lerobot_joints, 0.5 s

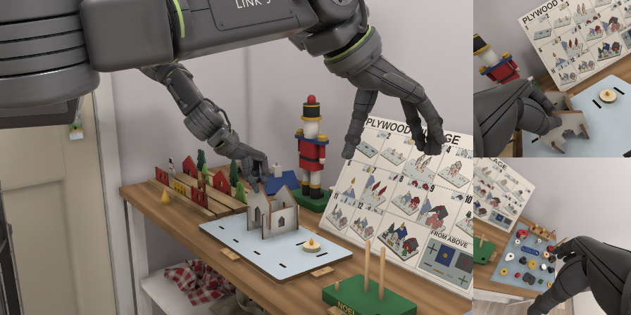R joints 66 84 -60 111 72 -63 29, 500 -401 1117, 0 0 -100, 100 0 0, 81, tips 13 -10 103, 18 89 104, 3 90 105, -11 90 102, -24 88 86. L joints 66 46 -106 117 13 -69 121, 474 138 891, 13 -23 -97, -93 -35 -5, 0, tips 12 -32 104, 15 -45 104, 5 -44 105, -8 -35 47, -18 -35 43. Torso joints 816. Base. Camera 203 -954 1280, 19 94 -27, 98 -21 -4
{"right_j1.pos": 65.5, "right_j2.pos": 84.1, "right_j3.pos": -60.3, "right_j4.pos": 110.6, "right_j5.pos": 72.4, "right_j6.pos": -62.9, "right_j7.pos": 29.2, "right_grip.pos": 100, "right_thumb_x.pos": 12.6, "right_thumb_y.pos": -10.4, "right_thumb_z.pos": 103.3, "right_index_x.pos": 17.7, "right_index_y.pos": 89.0, "right_index_z.pos": 104.3, "right_middle_x.pos": 3.3, "right_middle_y.pos": 89.6, "right_middle_z.pos": 105.3, "right_ring_x.pos": -10.5, "right_ring_y.pos": 89.9, "right_ring_z.pos": 102.2, "right_little_x.pos": -23.6, "right_little_y.pos": 87.9, "right_little_z.pos": 85.8, "left_j1.pos": 65.8, "left_j2.pos": 46.3, "left_j3.pos": -106.4, "left_j4.pos": 116.7, "left_j5.pos": 12.7, "left_j6.pos": -69.1, "left_j7.pos": 121.2, "left_grip.pos": 0, "left_thumb_x.pos": 12.2, "left_thumb_y.pos": -32.1, "left_thumb_z.pos": 104.1, "left_index_x.pos": 14.6, "left_index_y.pos": -44.8, "left_index_z.pos": 104.4, "left_middle_x.pos": 5.4, "left_middle_y.pos": -44.4, "left_middle_z.pos": 105.1, "left_ring_x.pos": -8.2, "left_ring_y.pos": -34.7, "left_ring_z.pos": 47.5, "left_little_x.pos": -18.2, "left_little_y.pos": -34.7, "left_little_z.pos": 43.2, "t1.pos": 815.6, "forward.pos": 0.0, "left.pos": 0.0, "turn_left.pos": 0.0}

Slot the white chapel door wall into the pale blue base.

{"right_j1.pos": 65.6, "right_j2.pos": 84.0, "right_j3.pos": -60.2, "right_j4.pos": 110.6, "right_j5.pos": 72.4, "right_j6.pos": -63.0, "right_j7.pos": 29.2, "right_grip.pos": 100, "right_thumb_x.pos": 12.5, "right_thumb_y.pos": -10.3, "right_thumb_z.pos": 103.3, "right_index_x.pos": 17.8, "right_index_y.pos": 89.0, "right_index_z.pos": 104.3, "right_middle_x.pos": 3.3, "right_middle_y.pos": 89.6, "right_middle_z.pos": 105.3, "right_ring_x.pos": -10.6, "right_ring_y.pos": 89.9, "right_ring_z.pos": 102.2, "right_little_x.pos": -23.7, "right_little_y.pos": 87.8, "right_little_z.pos": 85.8, "left_j1.pos": 65.2, "left_j2.pos": 46.6, "left_j3.pos": -106.5, "left_j4.pos": 116.4, "left_j5.pos": 12.1, "left_j6.pos": -68.6, "left_j7.pos": 121.4, "left_grip.pos": 0, "left_thumb_x.pos": 14.2, "left_thumb_y.pos": -61.1, "left_thumb_z.pos": 89.1, "left_index_x.pos": 16.6, "left_index_y.pos": -30.7, "left_index_z.pos": 97.8, "left_middle_x.pos": 3.4, "left_middle_y.pos": -28.4, "left_middle_z.pos": 95.1, "left_ring_x.pos": -8.2, "left_ring_y.pos": -35.5, "left_ring_z.pos": 46.6, "left_little_x.pos": -18.0, "left_little_y.pos": -34.7, "left_little_z.pos": 43.2, "t1.pos": 815.3, "forward.pos": 0.0, "left.pos": 0.0, "turn_left.pos": 0.0}
